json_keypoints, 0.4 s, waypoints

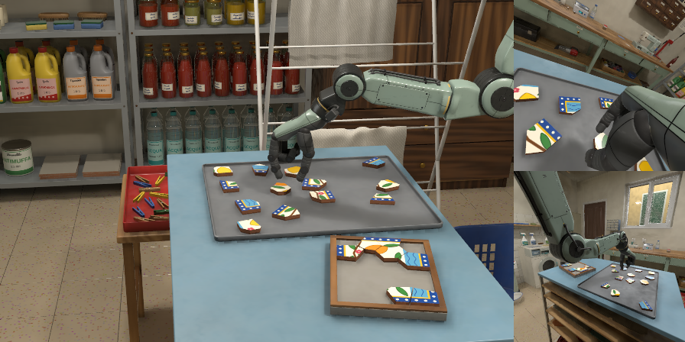R 636 241 73, -1 10 -99, 100 9 -1, 18, tips 19 30 149, 20 82 150, 8 52 90, -14 48 80. Base. Camera 53 1732 758, 38 -84 -39, -91 -41 1
{"arm": {"points": [637.3, 229.0, 192.1, 616.4, 239.2, 72.9, 654.7, 242.6, 72.6], "thumb": [19.2, 29.9, 148.9], "index": [19.9, 82.3, 150.2], "middle": [8.4, 52.4, 89.6], "ring": [-13.7, 48.3, 80.0]}, "base": [0.0, 0.0, 0.000]}

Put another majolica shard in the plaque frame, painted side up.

{"arm": {"points": [669.9, 196.0, 177.7, 652.5, 208.2, 58.1, 689.9, 204.7, 58.2], "thumb": [19.4, 30.3, 148.9], "index": [20.3, 81.7, 150.4], "middle": [8.3, 52.6, 89.7], "ring": [-13.7, 48.3, 80.1]}, "base": [0.4, 0.0, -0.001]}
